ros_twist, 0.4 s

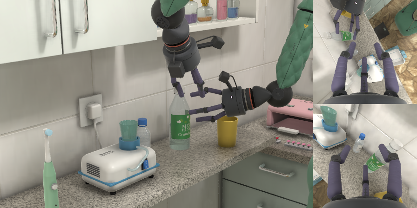R 602 -32 1088, 85 47 -23, 43 -38 82, 76. L 515 85 1184, 13 -53 -84, -97 10 -21, 52. Camera -232 1017 1463, 66 -70 -26, -73 -68 -2

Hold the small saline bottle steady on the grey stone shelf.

right_twist: {linear: {x: 0.088, y: 0.058, z: -0.148}, angular: {x: -0.12, y: -0.14, z: -0.14}}
right_gripper: {position: 0.076}
left_twist: {linear: {x: -0.001, y: 0.002, z: -0.001}, angular: {x: 0.25, y: -1.09, z: -1.74}}
left_gripper: {position: 0.052}
